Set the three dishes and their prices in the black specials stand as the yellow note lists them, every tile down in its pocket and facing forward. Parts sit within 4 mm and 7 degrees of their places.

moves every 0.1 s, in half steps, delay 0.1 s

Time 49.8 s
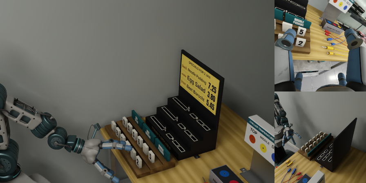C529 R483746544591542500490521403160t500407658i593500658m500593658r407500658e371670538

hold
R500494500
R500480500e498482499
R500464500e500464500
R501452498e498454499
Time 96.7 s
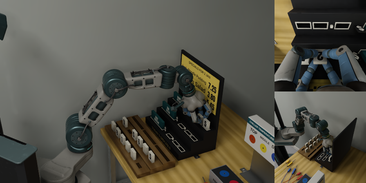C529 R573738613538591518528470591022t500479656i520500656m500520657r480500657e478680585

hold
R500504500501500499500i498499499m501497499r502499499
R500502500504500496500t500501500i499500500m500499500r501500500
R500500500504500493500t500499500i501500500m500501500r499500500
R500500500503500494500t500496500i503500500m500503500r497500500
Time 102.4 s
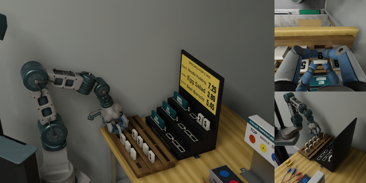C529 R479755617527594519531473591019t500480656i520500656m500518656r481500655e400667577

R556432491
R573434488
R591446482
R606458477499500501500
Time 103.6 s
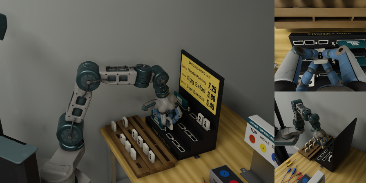C529 R538739607523596517532476592019t500480656i520500656m500518655r482500655e453671584

R579514496
R562510499500500500500
R544506499
R530504500
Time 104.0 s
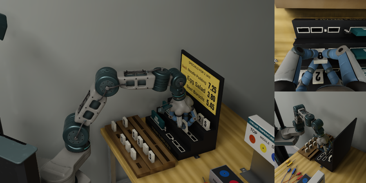C529 R556742606522596516532477592019t500480656i520500656m500518655r482500655e471676582

R516502501501500499500
Ri491499496m501493497r506499498
hold
Ri491499496m501493497r506499498
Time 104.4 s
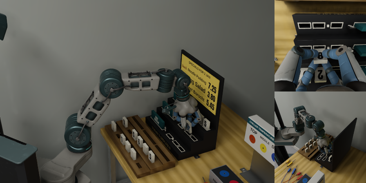C529 R560742606522596517532477592019t500480656i520500656m500518655r482500655e475678582

Ri491499495m501493497r506499497
Ri491499495m501493497r506499497
R500502500497500506500i491499496m501493497r506499497
R500504500495500509500i491499496m501493497r506499497
R503510500496500507500i491499496m501493497r506499497
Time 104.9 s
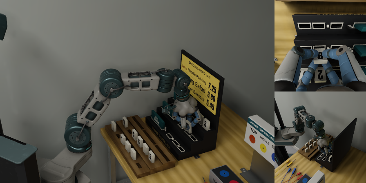C529 R559742606521596516532478592019t500480656i520500656m500518656r481500655e476678582

R500512500i490499496m502493497r506499498
R500510500i490499496m502493498r506499498
R500510500501500499500i490499496m502493498r506499498
R501512501i490499495m502493497r506499497
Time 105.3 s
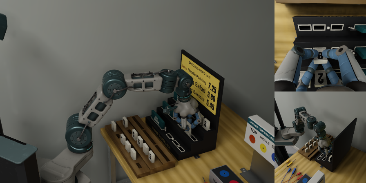C529 R560744606518597515533480592020t500480656i520500656m500518656r481500656e478679582

R500512500501500499500i490499495m502493496r506498497
R501512501500500497500i490498495m502493496r506498497
R500510500i490498495m502493497r506498497
R500506500i490498495m502493497r506498497
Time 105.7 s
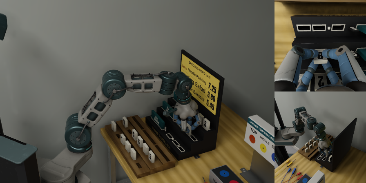C529 R560747606519597515532479592020t500480656i520500656m500518656r481500656e477679583

Ri490498495m502493497r506498497
R501502501i490498495m502493497r506498497
Ri490498495m502493497r506498498
R500502500i490498495m502493497r506498498
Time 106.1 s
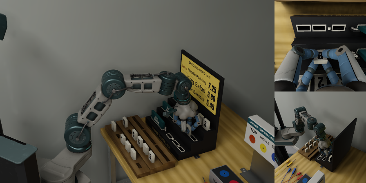C529 R560748606520597515532479592019t500480656i520500656m500518656r481500655e477679583

Rt500503499i495499498m501496499r503499499
R500498500t500501500i499500500m500499500r500500499
Rt500498500i502500500m500502500r498500500
Rt500496500i503500500m500504500r496500500
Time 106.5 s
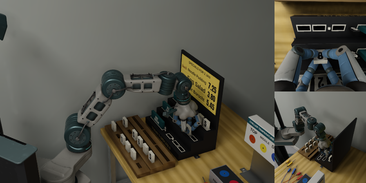C529 R560747606520597515532479592021t500479656i520500656m500519656r481500656e477679583

Rr497500500
Ri502500500
Rm500502500r499500500
Rt500499501i503500501m500503501r497500501
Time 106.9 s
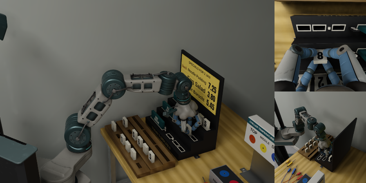C529 R560747606520597515532479592028t500476656i523500656m500523656r477500656e477679583

R500498500t500498501m500504501r497500501
R499492504t500498501i503500501r497500501
R496484510501500499500r497500501
R488472519503500494500t500499500
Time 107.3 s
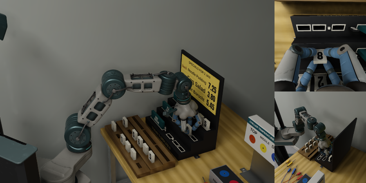C529 R560747606520597515532479592033t500474657i526500657m500526657r475500657e477679583

R475462528504500490500t500499500m500501500
R452460535505500488500
R431466538505500488500
R407478532504500490500
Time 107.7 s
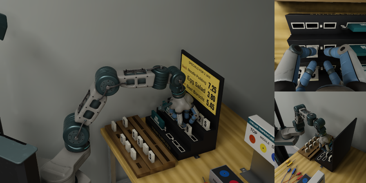C529 R555740612525595518531475592035t500473657i527500657m500527657r473500657e468675584

R387490525501500493500
R373498513
R370502501
R373514488497500503500
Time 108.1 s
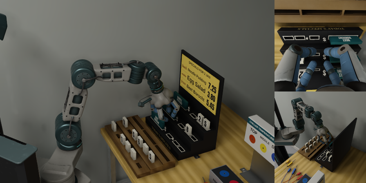C529 R532737617531593519529471591036t500473657i527500657m500527657r473500657e443669586

R379528480
R394540475499500504500
R412546472
R439540478
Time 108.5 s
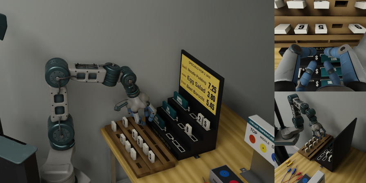C529 R507742614531593519530472591036t500473657i527500657m500527657r473500657e419666583

R462528485
R483514492
hold
R500500500499500501500
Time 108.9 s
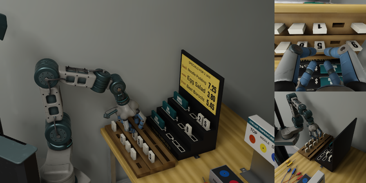C529 R498748610530594519530472591036t500473657i527500657m500527657r473500657e411666581

hold
hold
R500510500
R500522500
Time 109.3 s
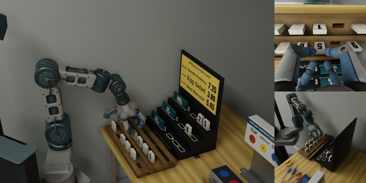C529 R498748610529594518530473591036t500473657i527500657m500527657r473500657e412666581

R501532501
R500534500
R500532500
R500526500t500506500i494500500m500494500r505500500
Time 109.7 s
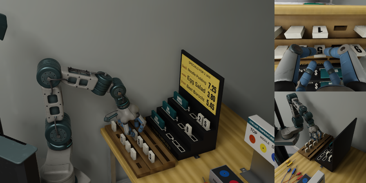C529 R498754610529594518530473591036t500473657i527500657m500527657r473500657e414666582

R500516500t500501499i498500499m500498499r502500499
R500510500t500504498i493500497m500493497r507500497
Rt500504500i496500500m500496500r504500500
Rt500502501i498500501m500498501r502500501
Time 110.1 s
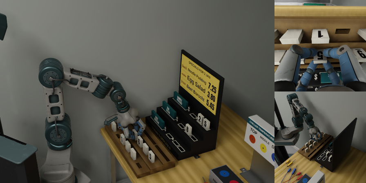C529 R498758610529594518530473591029t500476656i523500656m500523656r476500656e416666582

Rt500498501i502500501m500502501r497500501
Rt500500499i497500498m500497498r503500498
Rt500504497i493500496m500492496r507500496
Rt500506497i490500495m500490495r510500495
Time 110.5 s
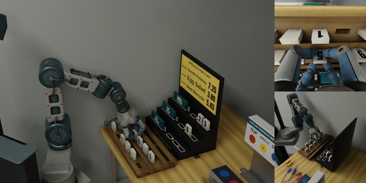C529 R498758610529594518530473591027t500477657i522500657m500523657r477500657e416666582

Rr508500497
R501494499m500493497
R501486499
R501474499r506500497
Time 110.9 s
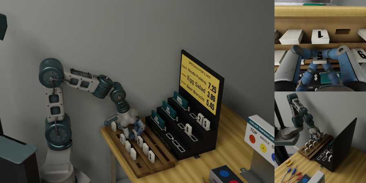C529 R498758610529594518530473591022t500479656i520500656m500520655r481500655e416666582

R503462497
R514460496499500501500
R531472498r505500498
R555486501497500503500
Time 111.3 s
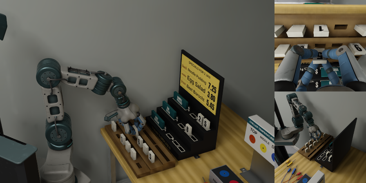C529 R499751610529594518530473592021t500479655i520500656m500519655r481500655e414666582

R580494504499500504500
R598500505499500504500
R611502505499500504500
R611506508m501494498e613522515
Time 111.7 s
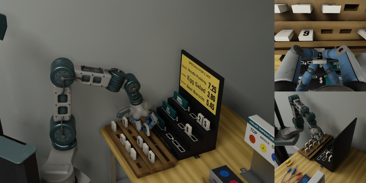C529 R514749610526595517531476592021t500479655i520500655m500519655r481500655e430667584

R604512510500500503500m501494498
R580514513m501494498
R554512511500500500500m501494497
R527506508m501494497
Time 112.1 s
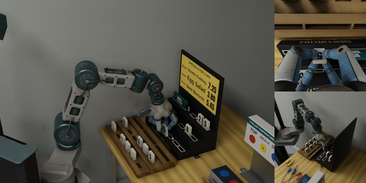C529 R535752612523596516532477592021t500479655i520500656m500519655r481500655e452672586

R509502502m501494497
Rm501495497
Rm501495497
Rm501495498
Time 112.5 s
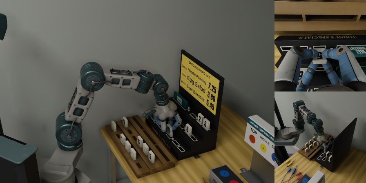C529 R539753613523596516531477592021t500479655i520500655m500519655r481500655e456673587

R499500501i492499496m501495498r505499498
R500502503497500506500i492499496m501495498r505499498
R502504504495498509500i492499496m502494498r505499498
R503508503496498507500m502494498r505499498
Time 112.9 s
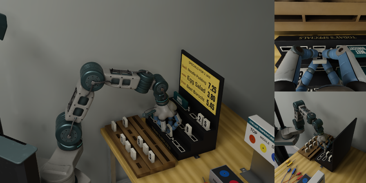C529 R538753613522596515532478592021t500479655i520500655m500519655r481500655e456673587

R501512501497500503500m502494498r505499498
R500512500i492499496m502494497r505499498
R501512501501500499500i492499496m502494497r505499498
R501512501i492499496m502495497r505499498
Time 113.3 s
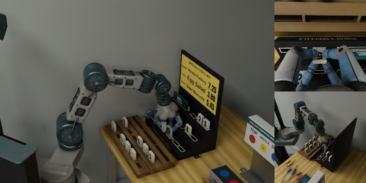C529 R539755614519597513532481593021t500479655i520500655m500519655r481500655e459674588

R500512500i491499496m502495498r505499498
R500512500500500497500i491499496m502495498r505499498
R500510500i491499496m502495498r505499498
R500506500i491499496m502494497r505499498
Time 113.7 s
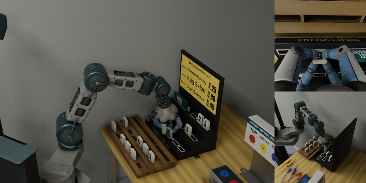C529 R539757614520597514532480593021t500479655i520500655m500519655r481500655e459674588

Ri491499496m502494497r505499498
R500502500i491499496m502494498r505499498
Ri491499496m502495498r505499498
Ri491499496m502494498r505499498
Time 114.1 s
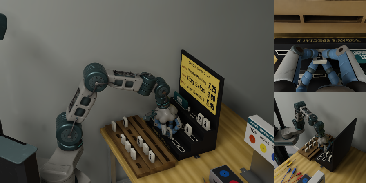C529 R539758614521597514531480593021t500479655i520500655m500519655r481500655e459674588

Rt500502500i495499498m501497499r503499499
R500500500t500501500i499500500m500499500r501500500
R500498500t500498500i502500500m500502500r498500500
Rt500498500i502500500m500502500r498500500
hold
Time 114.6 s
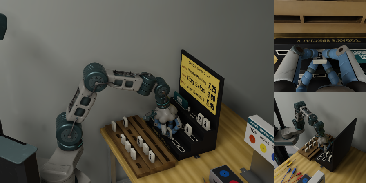C529 R539758614521597514532480593024t500478656i521500656m500521656r480500655e458674588

Rt500499500
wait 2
R501494499
R503486494501500499500
R508474483501500496500
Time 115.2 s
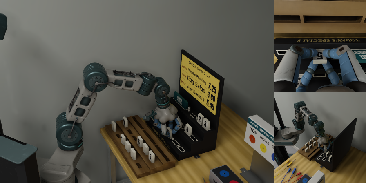C529 R539758614521597514532480593026t500477656i522500656m500522656r479500655e458674588

R511466470500500494500
R504464450501500493500
R493470430501502493500
R472478411501502493500
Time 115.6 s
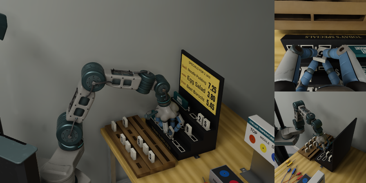C529 R541751608524596514531478593026t500477656i522500656m500522656r479500655e456672585

R454490402501500493500t500498501i503500501m500503501r497500501
R438498399501500493500t500497501i504500501m500504501r495500501
R429500399500502494500t500497501i504500501m500505501
R429502412i503500501r496500501
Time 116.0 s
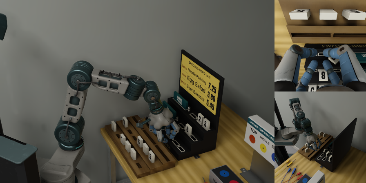C529 R532748588530594515530475592030t500475657i524500656m500524656r477500656e443668580

R434502427t500499501m500502501r498500501
R449502449
R466502469t500499500
R482502487
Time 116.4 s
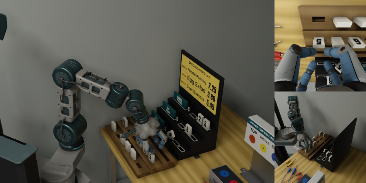C529 R519748572532594515530475592035t500473658i527500657m500527657r473500657e432666580

R496500496499500501500
R500500500
hold
hold
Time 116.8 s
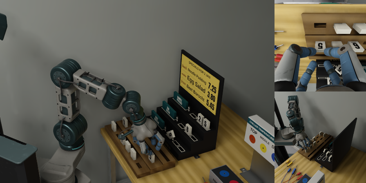C529 R516749570531594514530476592036t500472657i527500657m500527657r473500657e431666581

R500512500
R500522500
R500532500
R500534500
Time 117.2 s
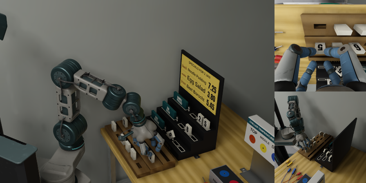C529 R516751570531594514530476592036t500472657i527500657m500527657r473500657e432666580

R499532499
R500524500t500505500i494500500m500494500r505500500
R500516500t500502500i499500500m500498500r501500500
R500510500t500504499i494500498m500493498r506500498
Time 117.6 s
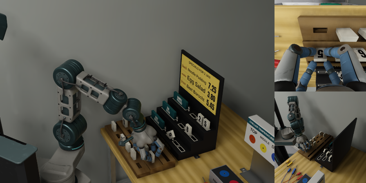C529 R516757570531594514530476592034t500473657i526500657m500526658r474500657e434666579

Rt500504500i495500500m500495500r505500500
Ri496500500r504500500
Rt500503501i502500501m500502501r503500501
Rt500501499i497500498m500496498r502500499
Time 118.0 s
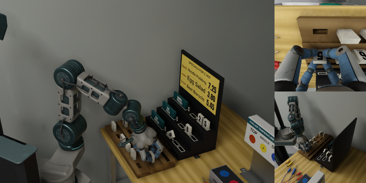C529 R516759570531594514530476592024t500478657i522500657m500521658r478500657e434666579

Rt500504497i492500496m500491495r507500496
Rt500506496i487500494m500487493r511500494
Ri489500495m500489495r509500495
R500496500r508500496
